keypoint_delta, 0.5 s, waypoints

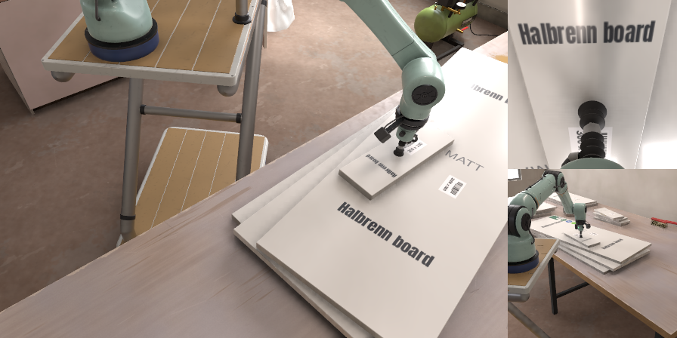R 346 714 725, 0 100 0, -76 0 65, 0. Camera 786, 0 73 68, 100 0 0

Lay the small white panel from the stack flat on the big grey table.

R486463489
